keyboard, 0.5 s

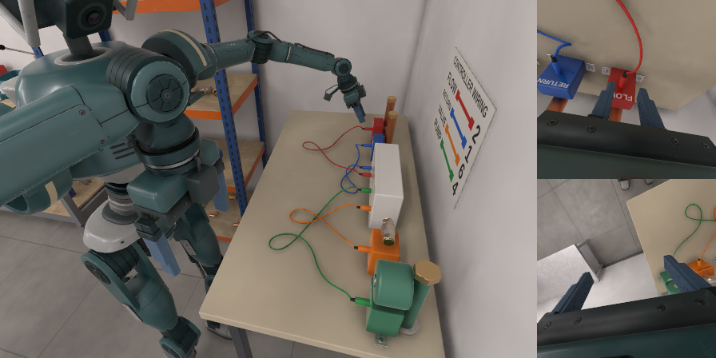R -123 311 282, 0 100 0, 42 0 91, 110. L 313 565 1053, 43 90 -11, 26 0 97, 35. Base. Camera 663, -5 62 78, 100 8 0

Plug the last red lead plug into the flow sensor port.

L> a52 r57 w44
